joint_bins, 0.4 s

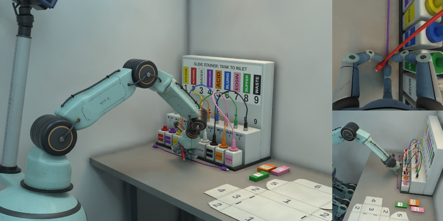R joints 4 45 76 56 49 -20, 631 108 28, 23 60 -77, 92 -39 -2, 22, tips 0 -20 132, 16 9 132, -17 10 132. Torso joints 150. Base. Camera -595 -1218 610, 63 75 -21, 76 -65 0

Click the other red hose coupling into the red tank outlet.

128 129 126 127 130 128 13 128 131 128 124 126 128 132 126 128 128 128 128 128
